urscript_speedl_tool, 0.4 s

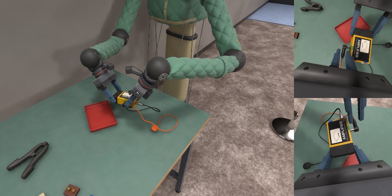R -142 531 669, 53 79 -31, -34 -14 -93, 65. L -78 502 591, -57 82 5, 34 18 92, 18. Camera 662, 0 63 78, 100 0 0

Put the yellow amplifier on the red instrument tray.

speedl(in_tool([0.000, 0.000, 0.000, 0.00, 0.00, 0.00]), a=5) # right
rq_move(128) # right
speedl(in_tool([0.017, -0.059, 0.028, 0.00, 0.00, 0.00]), a=5) # left
rq_move(214) # left
